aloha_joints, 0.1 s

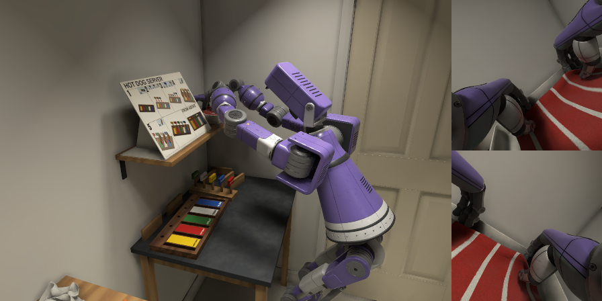R joints 119 10 -23 37 32 -64 -4, 793 -174 458, 40 8 -91, 90 17 41, 18, tips 15 30 124, 21 63 125, 4 64 125, -13 63 122. L joints 131 -1 -74 43 45 -68 48, 750 -23 458, 40 2 -92, -91 -4 -40, 25, tips 15 -27 124, 21 -67 125, 4 -67 126, -13 -67 122. Torso joints 425. Base. Camera -302 1089 792, 57 -74 -34, -80 -61 -2
[2.284, -0.023, -1.299, 0.743, 0.777, -1.188, 0.845, 0.26, 0.015, -0.027, 0.124, 0.021, -0.067, 0.125, 0.004, -0.067, 0.126, -0.013, -0.067, 0.122, 2.073, 0.175, -0.408, 0.640, 0.566, -1.123, -0.061, 0.19, 0.015, 0.030, 0.124, 0.021, 0.063, 0.125, 0.004, 0.064, 0.125, -0.013, 0.063, 0.122, 0.425, 0.000, 0.000, 0.000]

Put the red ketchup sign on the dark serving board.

[2.284, -0.023, -1.300, 0.743, 0.777, -1.188, 0.846, 0.26, 0.015, -0.027, 0.124, 0.021, -0.066, 0.125, 0.004, -0.066, 0.125, -0.013, -0.067, 0.122, 2.082, 0.198, -0.487, 0.642, 0.632, -1.109, -0.037, 0.20, 0.015, 0.029, 0.124, 0.021, 0.063, 0.125, 0.004, 0.063, 0.125, -0.013, 0.064, 0.122, 0.425, 0.000, 0.000, 0.000]
